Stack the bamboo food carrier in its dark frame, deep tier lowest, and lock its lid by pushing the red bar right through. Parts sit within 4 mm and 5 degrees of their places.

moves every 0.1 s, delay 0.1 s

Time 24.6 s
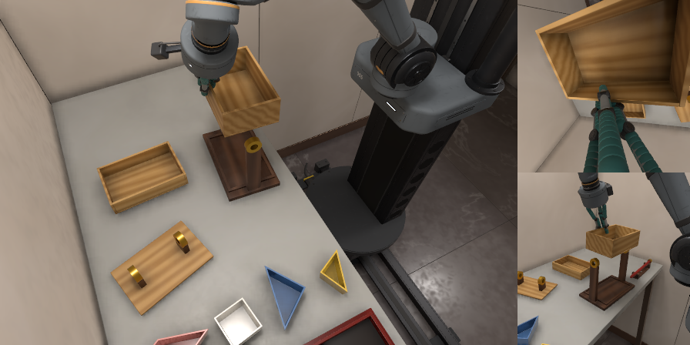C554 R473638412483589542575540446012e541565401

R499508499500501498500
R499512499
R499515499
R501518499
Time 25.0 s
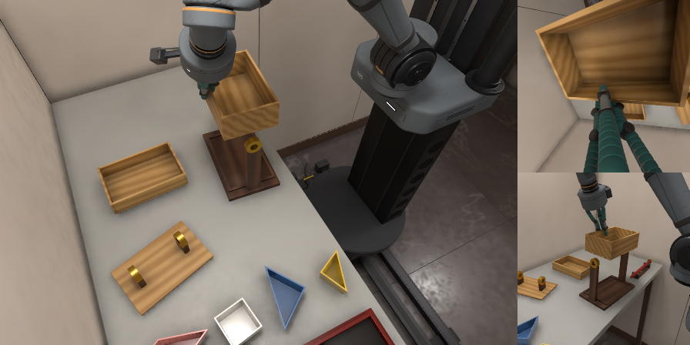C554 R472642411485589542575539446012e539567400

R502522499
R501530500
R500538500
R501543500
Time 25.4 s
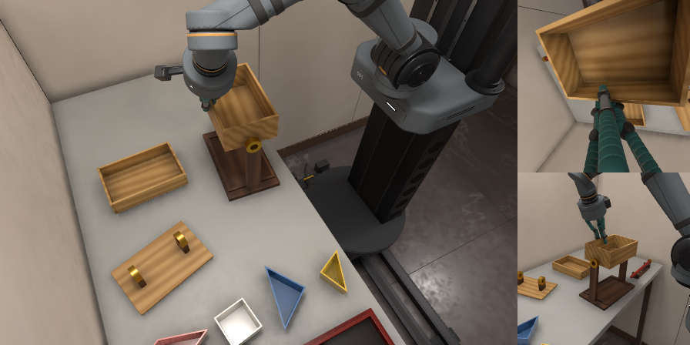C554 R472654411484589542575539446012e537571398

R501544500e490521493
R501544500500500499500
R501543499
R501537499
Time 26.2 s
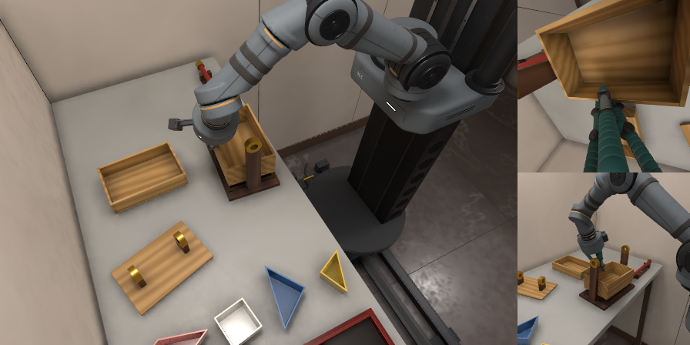C554 R472685411485589543575539446012e529585394

hold
hold
hold
R500501500
R500504500501501500500
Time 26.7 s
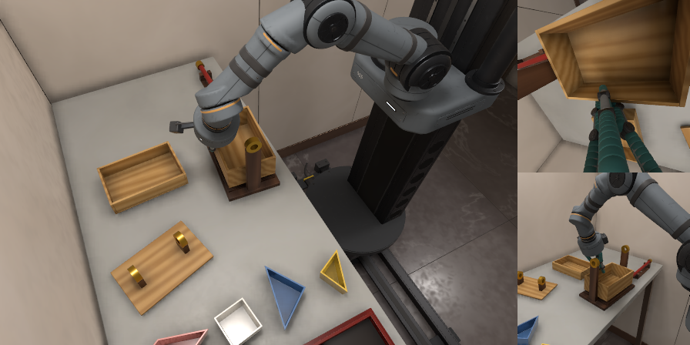C554 R472687411485589542575539446012e529586394

R500505500
R500505500500500500524
R500503500
R501501500500500500500
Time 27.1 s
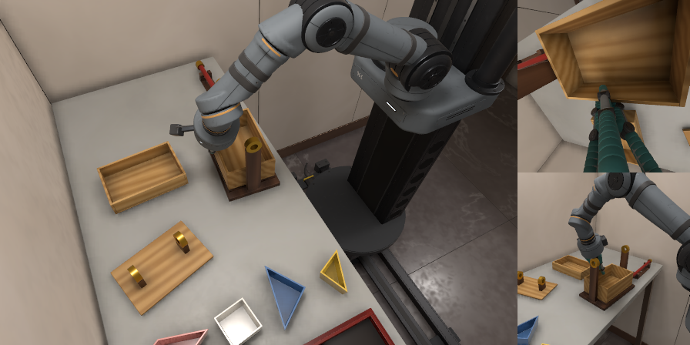C554 R472689411484589543574540446013e529587394

hold
hold
hold
hold
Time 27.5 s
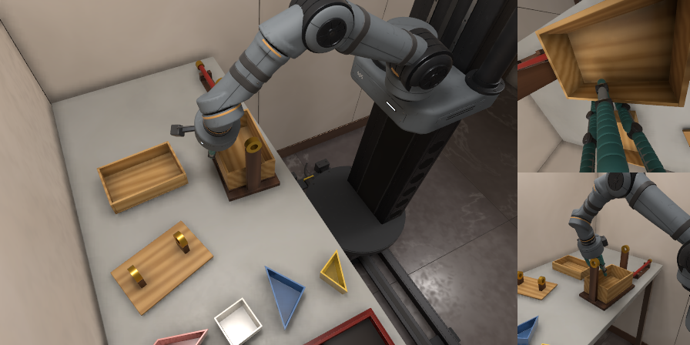C554 R472689411484589543574540446036e529587393

hold
R500495500
R500488500
R500478500
R498470500499499500504
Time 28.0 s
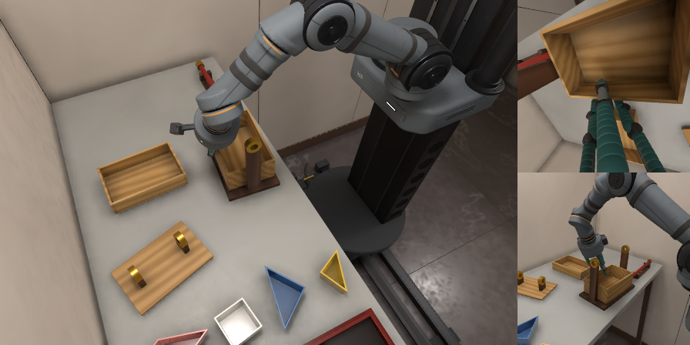C554 R472687411484589543574540446036e529586394

R487473500497495501500
R474481499494490503500
R464491499492487504500
R460499499491486504500
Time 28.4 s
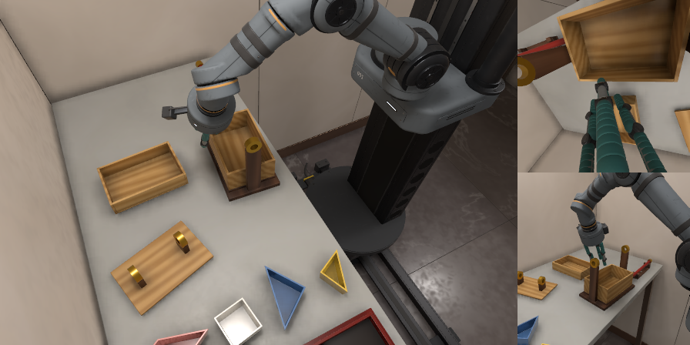C554 R467676411479590537577539450040e531579397

R458501499490485504500
R458501498490484505500
R458501499490484506500
R458500498490484506500
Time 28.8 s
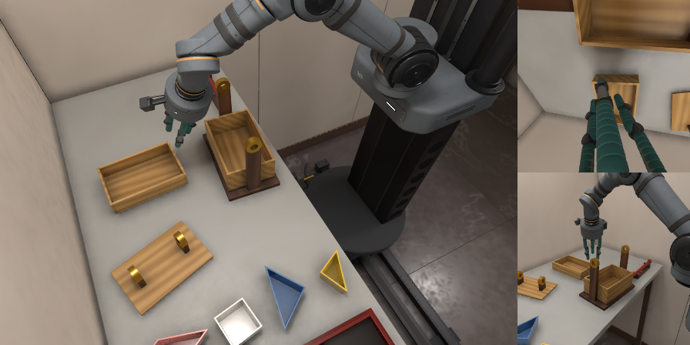C554 R447676410466593517586537465040e522580407

R458500499490484505500
R458501499490484505500
R458501500489484506500
R460501499489485505500
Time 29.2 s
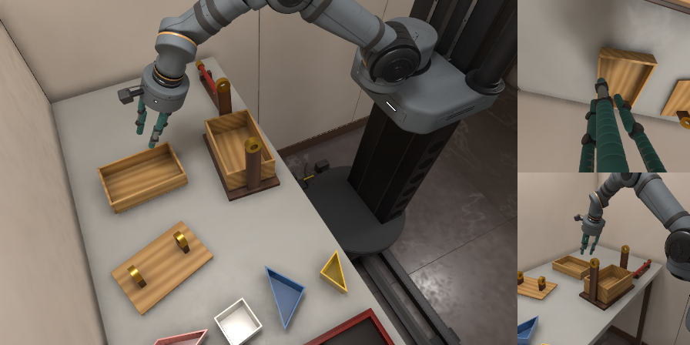C554 R432676410460591498590539479040e514582415

R467506499491487505500
R475513498493490504500
R486515498
R495512499498498501500
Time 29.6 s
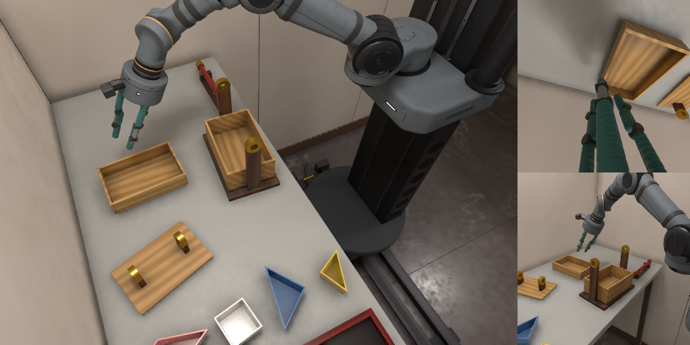C554 R417680409457588479590542492040e502590425

R499507499
hold
hold
hold
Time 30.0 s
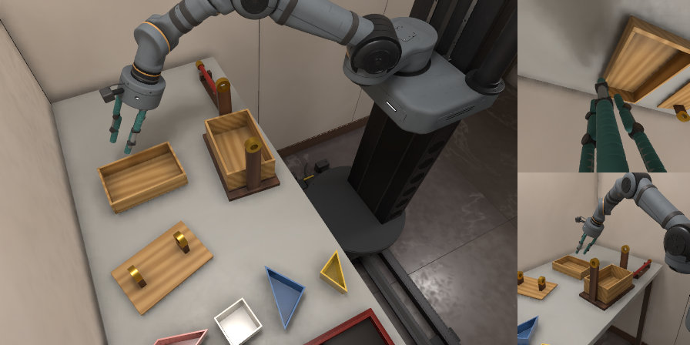C554 R416682409456587477590543492040e501592426

R500504499
R500508499
R499515499
R498520499499500500500
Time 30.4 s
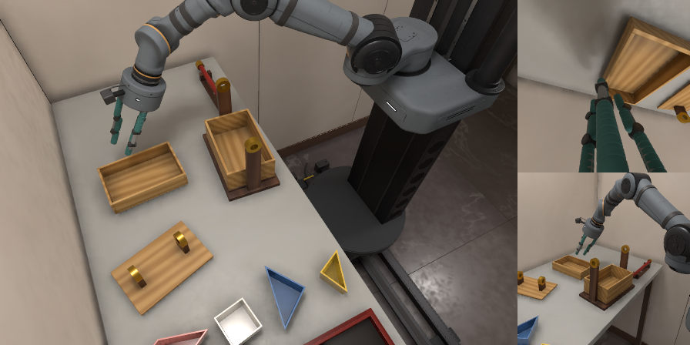C554 R416685409456587477590543492040e500594425

R498522498
R498520498
R498519498
R498519499
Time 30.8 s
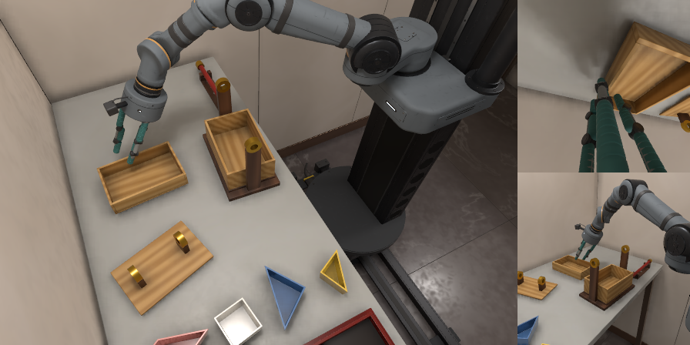C554 R415693408457587476590543492040e498598425

R498515500500500500500
R498509499
R499504499
hold
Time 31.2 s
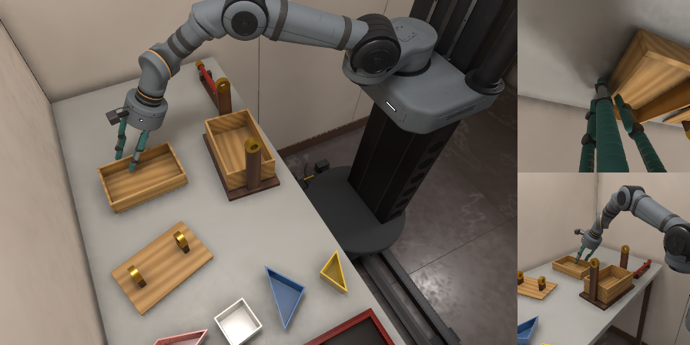C554 R414700408457587476590542492040e496603425

hold
R500500500500500500460
hold
hold
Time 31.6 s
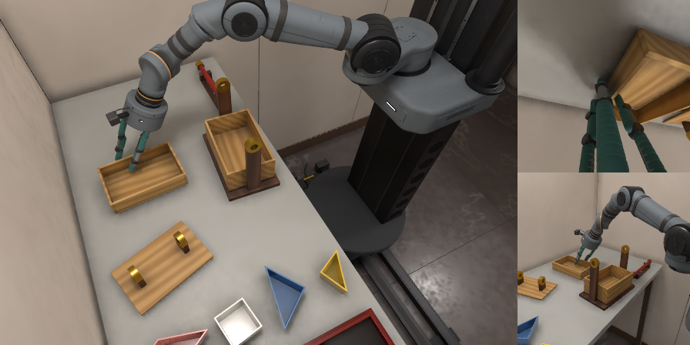C554 R414700407457587476590543492038e496604425

hold
hold
hold
hold
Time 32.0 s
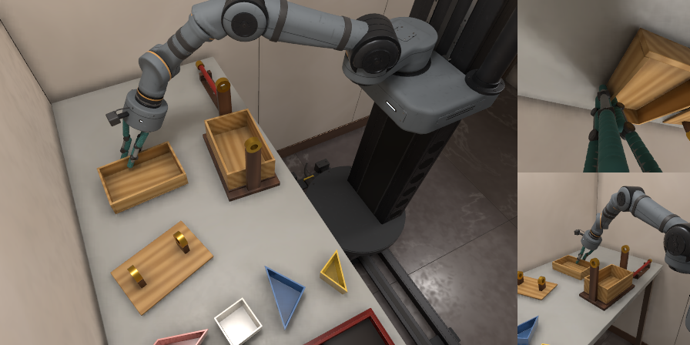C554 R414700407457587476590543492013e496604425

hold
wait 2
R500495500
R501488500
R501475499500499500500
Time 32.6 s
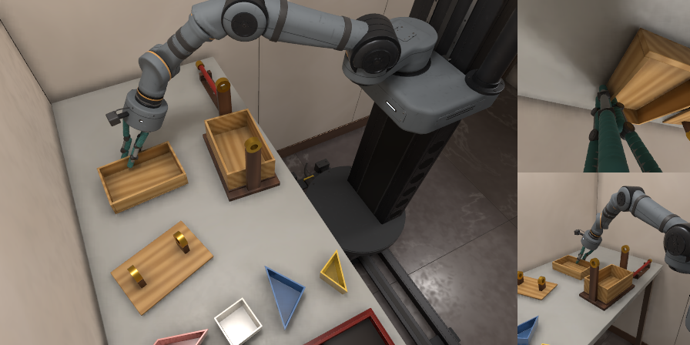C554 R414699408457587477590543492012e497602425

R503464499500498499500
R509454500499494499500
R515450499499490499500
R518447499499488500500
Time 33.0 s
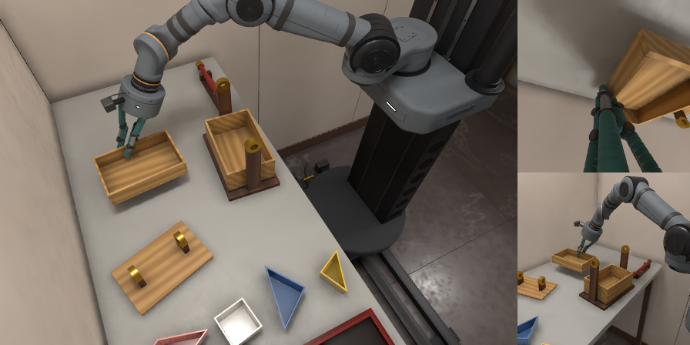C554 R416685407458587475590543497012e500593426

R520447498499487500500
R521447499499486499500
R522448498499484499500
R525453498499482499500
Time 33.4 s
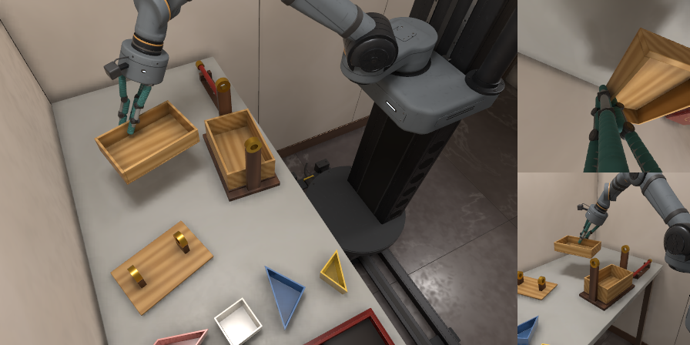C554 R425662407463587467589543514012e508579429

R528459498499481499500
R528468498499481499500
R528477498499481499500
R528486498499480499500
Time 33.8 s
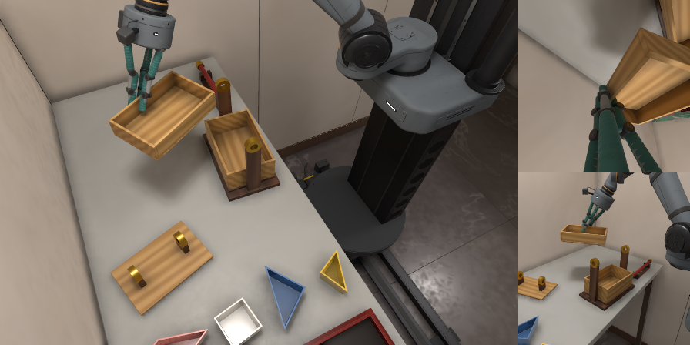C554 R437644406475587458581543540012e515569434

R529492498499480499500
R530496498499480499500
R529498498499481499500
R529500498500481499500
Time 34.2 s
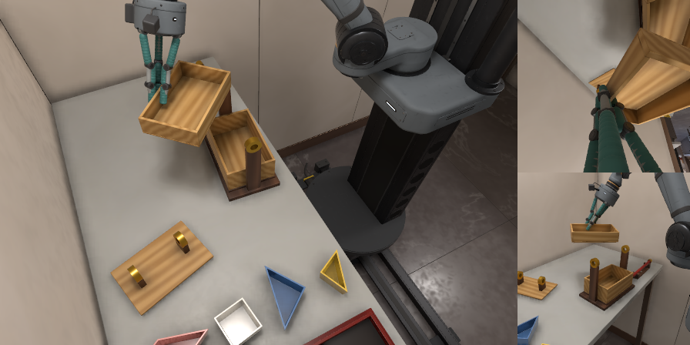C554 R450641405488587452565543562012e517566437

R529500499500480499500
R530499499500480498500
R530499499500480498500
R529500499499481499500
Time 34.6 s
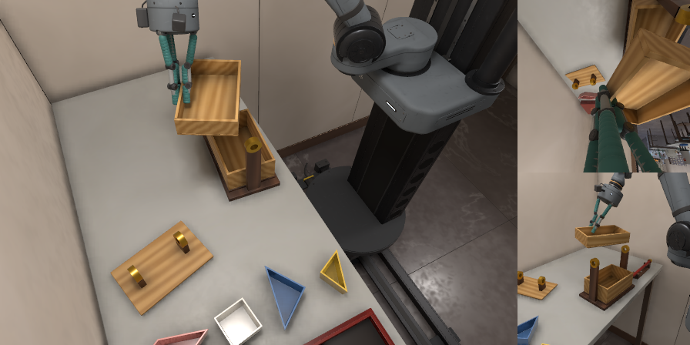C554 R462641405502588452545542579012e519564437

R528501499499481499500
R525502500500483499500
R520504500500487498500
R513507499500492498500
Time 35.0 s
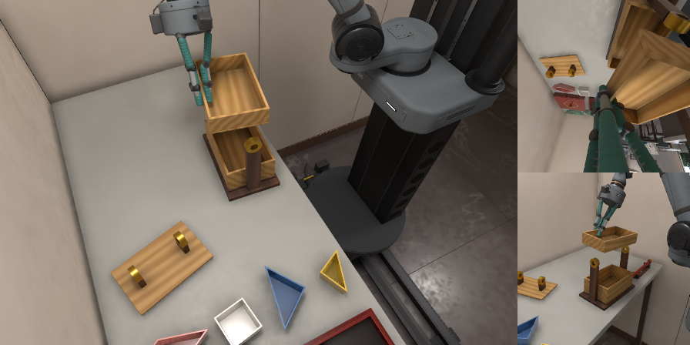C554 R473642404515587454523542588012e520563437

R505509500
R502507500
hold
R500499500
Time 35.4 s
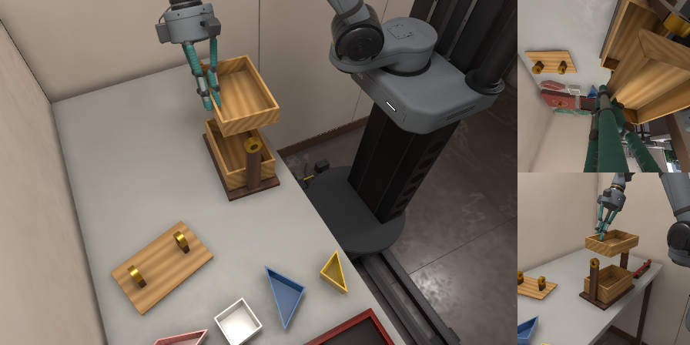C554 R476645404518587454519542588012e519564437

hold
R500500500
R500503500
R499507500501499499500
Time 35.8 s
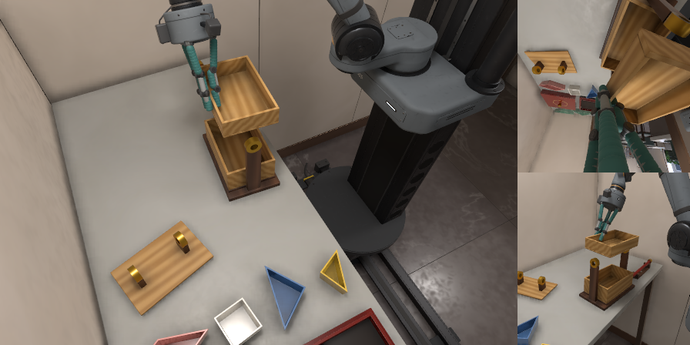C554 R476645404518587454520542589012e519564437

R499512500
R499517500501500500500
R501521501
R501525501
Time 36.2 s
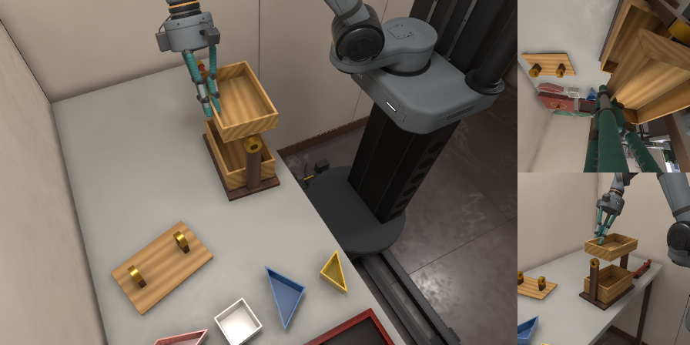C554 R475650404518588455519542589012e517565437

R500533501
R500540501
R501538500
R501531501
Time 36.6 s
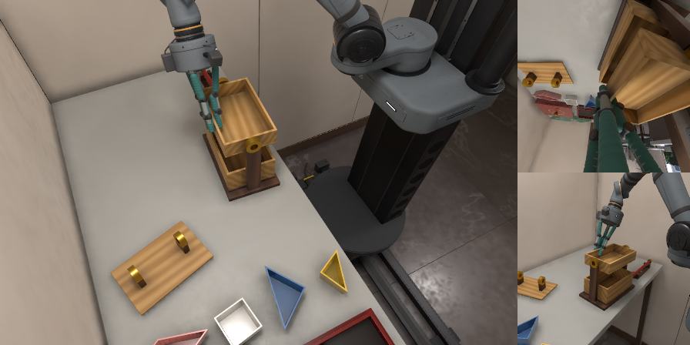C554 R475665404518587455519542589012e512569436

R501522501
R500513501
R500505501
hold
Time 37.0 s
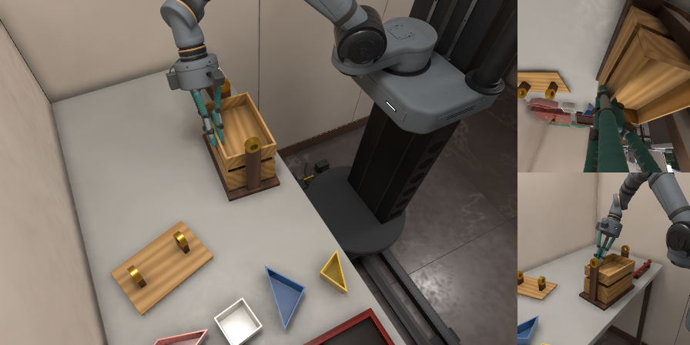C554 R475676404518588455519542589012e508574436

hold
hold
R500502499
R500504499
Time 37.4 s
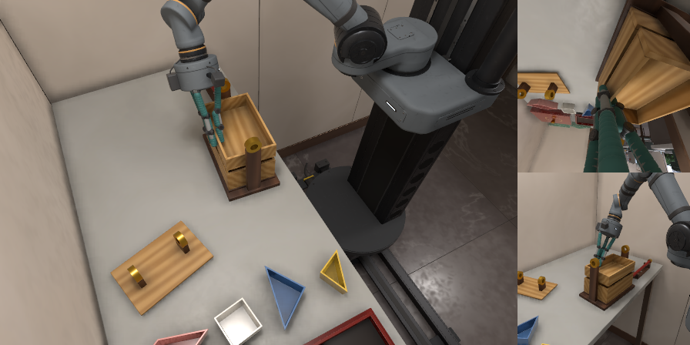C554 R475676404518588455519541589012e508574436

R500505499500501499500
R501505500
R501505500
R501504500500500500524
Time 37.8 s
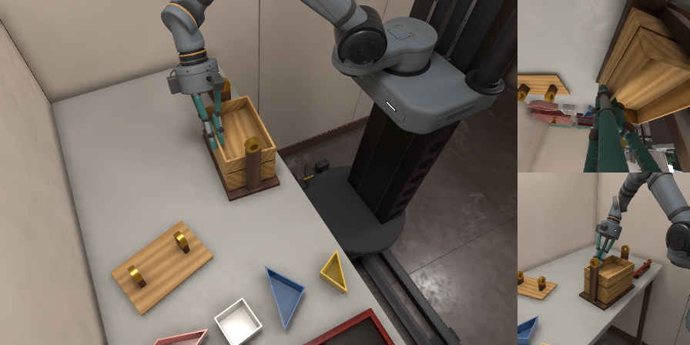C554 R475678404518587455520542589012e507575436

R500502500
hold
hold
hold
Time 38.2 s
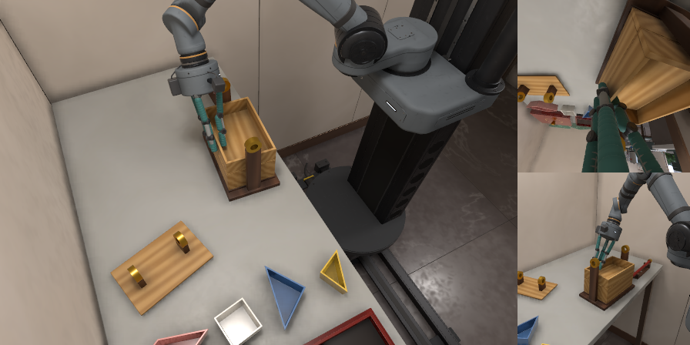C554 R475679404518587455520542589030e506576436

hold
hold
hold
R500495500
R500489500
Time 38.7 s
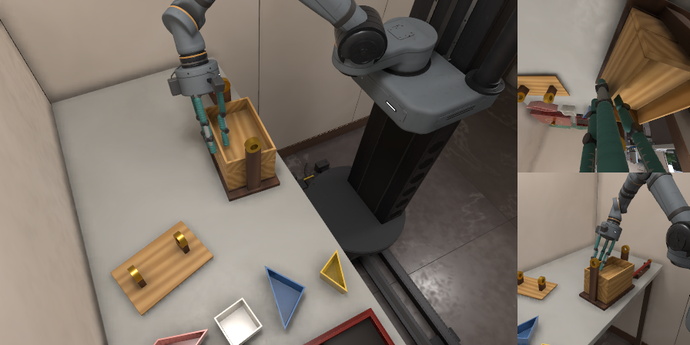C554 R475679404518587455520542589036e506576436

R500478500
R500469499500499500510
R498465496503495501500
R495468492505491503500
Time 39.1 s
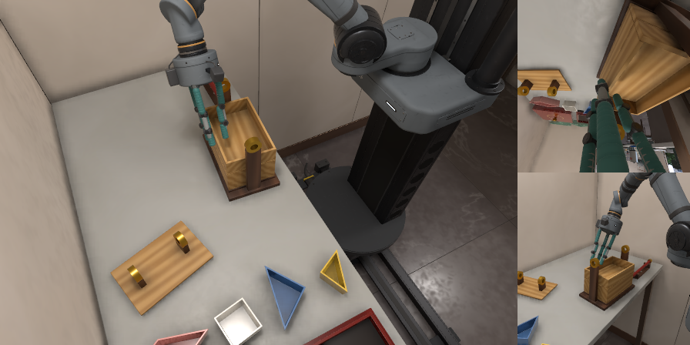C554 R475668404518588456519541589040e512570435

R493476489507487504500
R492485487509485504500
R491489486509485505500
R490490486509484505500
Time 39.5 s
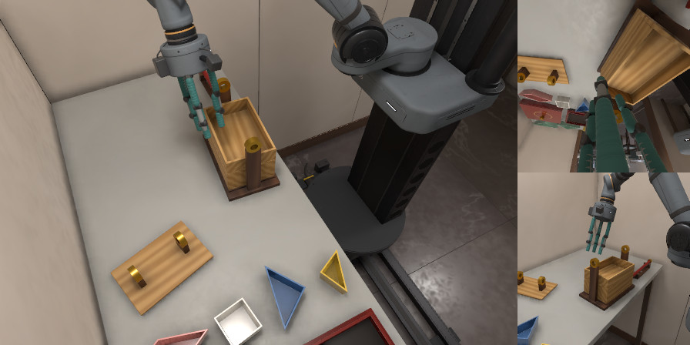C554 R473659400519593468501532595046e513569429

R491491486509484505500
R491493486509485505500
R490495486509485506500
R490496487509484506500
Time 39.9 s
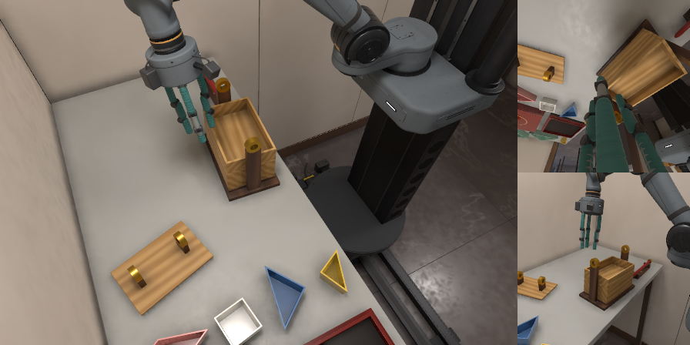C554 R468655393517598488474516595046e511573418

R490497487509484505500
R490498487509485505500
R490500486509485506500
R490500486509484506500
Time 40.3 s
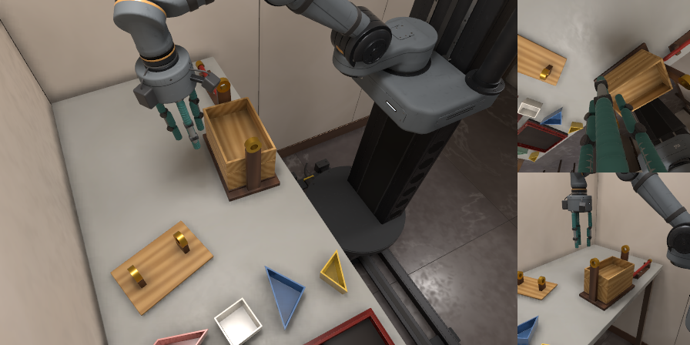C554 R464653388511599503454502589046e510577410

R490499486509484505500
R489499487509485505500
R489500487509485506500
R490500486509485506500
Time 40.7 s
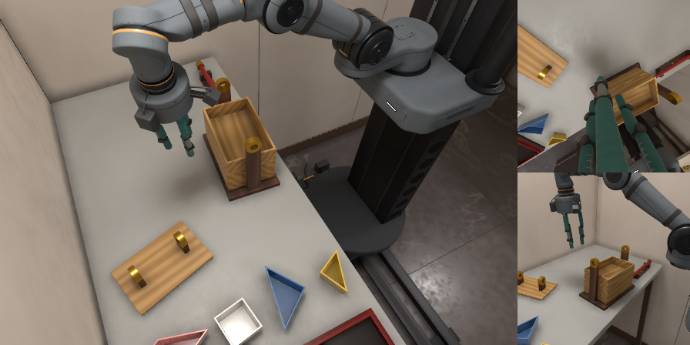C554 R459653381499598519433485573046e510586397

R490500486509484506500
R489500486509484506500
R489499486509485506500
R489499485510485506500
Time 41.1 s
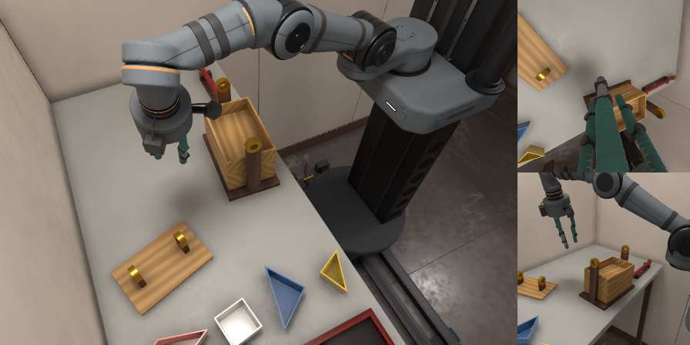C554 R456653376486595529422472555046e512590390

R489499485510485505500
R489499486509485505500
R490500488507487505500
R492501491506489504500
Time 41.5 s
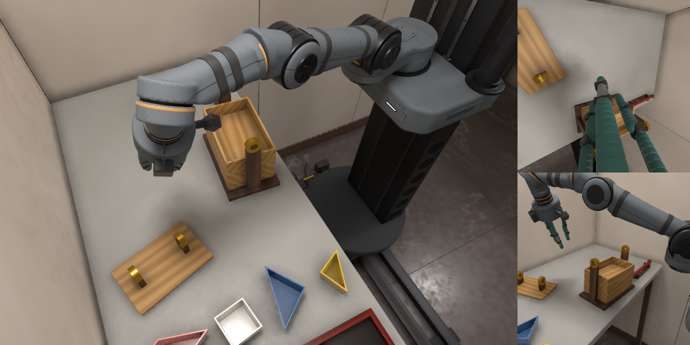C554 R451653369470588538414458529046e516597380

R495505494504493503500
R498509496
R499507499
hold
